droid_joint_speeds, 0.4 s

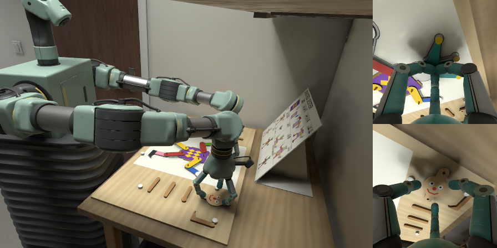R joints 99 24 -112 70 -102 90 -55, 607 -176 41, 0 1 -100, -33 -95 0, 61, tips 0 -38 140, 33 19 140, -34 19 140. L joints 81 2 -72 43 110 -117 -118, 643 48 23, 0 0 -100, 96 -28 0, 0, tips 0 9 132, 7 -4 132, -7 -4 132. Torso joints 320. Base. Camera 547 -733 547, -7 90 -44, 100 9 4

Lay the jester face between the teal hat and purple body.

[-0.07, 0.00, 0.00, 0.00, -0.02, -0.06, 0.04, 0.57, 0.000, 0.000, 0.000, 0.000, 0.000, 0.000, 0.000, 0.000, 0.000, -0.02, 0.00, 0.00, -0.01, -0.04, 0.03, -0.03, 1.00, 0.000, 0.000, 0.000, 0.000, 0.000, 0.000, 0.000, 0.000, 0.000, 0.000, 0.000, 0.000, 0.000]
